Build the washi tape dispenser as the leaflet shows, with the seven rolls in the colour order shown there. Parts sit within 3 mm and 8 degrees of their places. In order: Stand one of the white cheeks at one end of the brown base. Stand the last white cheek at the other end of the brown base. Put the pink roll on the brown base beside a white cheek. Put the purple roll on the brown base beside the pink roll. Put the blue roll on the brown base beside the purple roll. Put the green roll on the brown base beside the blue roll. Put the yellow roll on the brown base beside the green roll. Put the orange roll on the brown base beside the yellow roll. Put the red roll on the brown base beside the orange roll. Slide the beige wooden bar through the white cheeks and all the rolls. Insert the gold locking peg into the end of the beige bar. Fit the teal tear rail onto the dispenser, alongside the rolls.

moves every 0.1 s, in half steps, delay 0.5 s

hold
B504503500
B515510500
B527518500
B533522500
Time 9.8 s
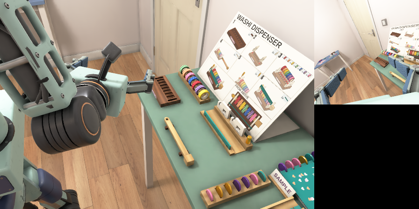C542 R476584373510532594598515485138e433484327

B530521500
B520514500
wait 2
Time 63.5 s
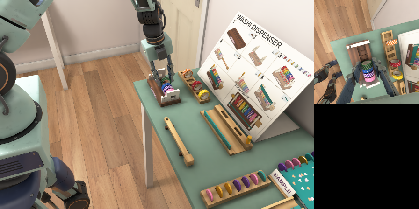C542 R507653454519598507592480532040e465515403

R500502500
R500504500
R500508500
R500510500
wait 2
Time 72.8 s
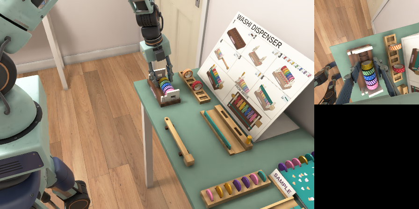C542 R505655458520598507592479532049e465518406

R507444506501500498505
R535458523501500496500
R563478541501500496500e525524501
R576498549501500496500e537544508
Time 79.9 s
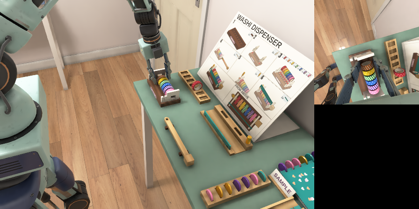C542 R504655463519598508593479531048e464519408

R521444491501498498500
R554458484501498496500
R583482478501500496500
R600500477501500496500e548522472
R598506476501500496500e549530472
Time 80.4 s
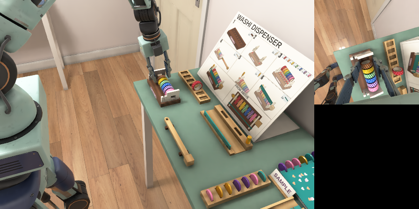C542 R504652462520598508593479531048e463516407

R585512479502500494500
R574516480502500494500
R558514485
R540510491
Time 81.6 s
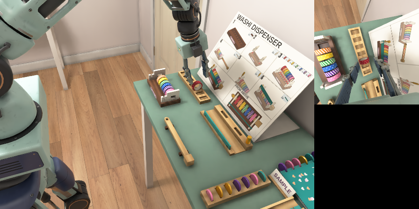C542 R539647453525596509591473532054e478522395

R498526499
R500522500
R500514500
hold
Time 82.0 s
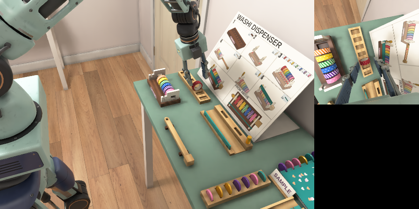C542 R539650453526596509591473532054e478524397

hold
R500498500500500500485
hold
R500500500
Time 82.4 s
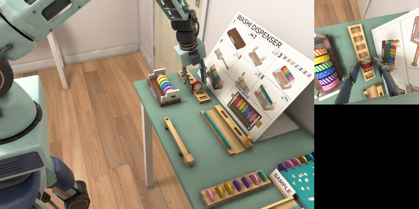C542 R539656453526596509591473532054e479528399

hold
hold
R500500500500500500497
hold
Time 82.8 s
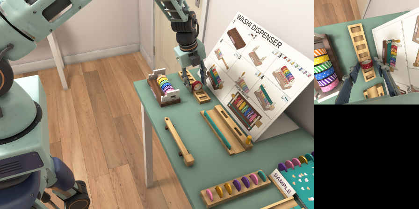C542 R538656453526596509591473532051e479528399

hold
R500482500
R498460499
R489438503e490460478
R474432509499500502500e483456481
R444450521499500504500
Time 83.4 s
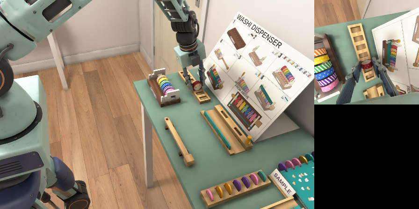C542 R538656453526596509591473532041e479528399

R409474534498500506500
R397492539496502505500
R400498538496502505500
R412502533498500506500
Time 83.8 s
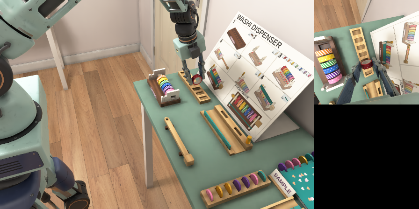C542 R537647454526596510591473532041e477523396

R426504527499500504500
R447506518499500504500
R465506513
R486502506
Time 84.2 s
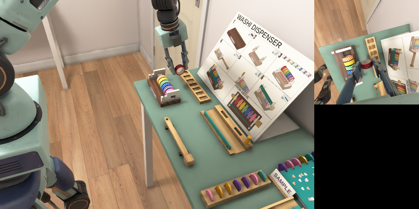C542 R518641461522597508592476531041e469515399

hold
R500500500
hold
hold
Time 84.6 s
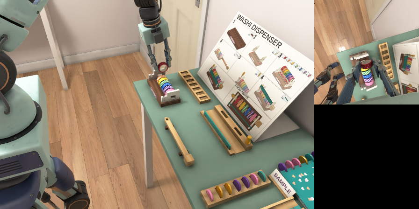C542 R504642466520598507593479531041e461513405

hold
R501510498e508506500
R501522496e509512505
R501528496e508516509
R501526498
R499524502
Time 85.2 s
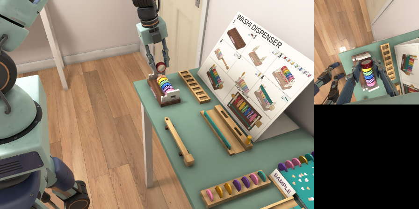C542 R502642467519598507593479531041e461513405

R499524504
R499522502
R499518502
R499510502
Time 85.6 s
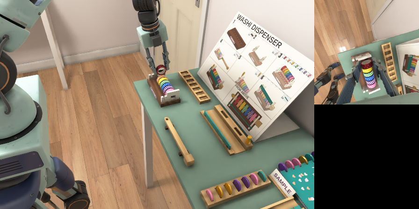C542 R503646466519598507593479532041e462515406

hold
hold
R499502502
R499502504
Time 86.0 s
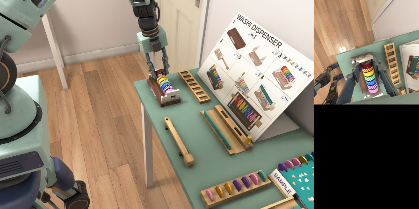C542 R503652466519598507593479532041e463518408

R499506504
R499510504
hold
R499504504
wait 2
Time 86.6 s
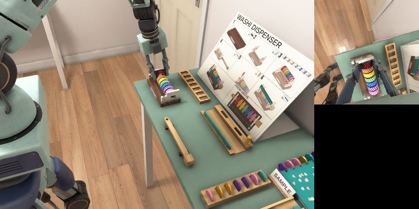C542 R503653467520598507593479532041e463519409

R498504506
R498508506500502500508
hold
hold
hold
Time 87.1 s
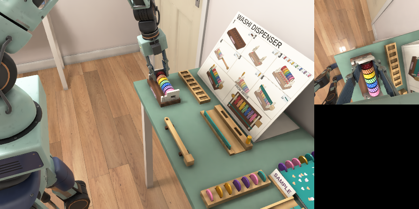C542 R503654467519598507593479532041e463520410

hold
hold
hold
R498500501
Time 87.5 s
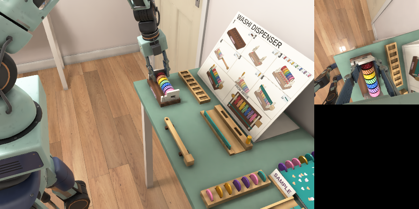C542 R503655467520598506593480531048e463521411

R498496499
R499480498
R497462497502500501496
R498444487505500504500
R499438473509498507500
R511456441512498510500e528454416
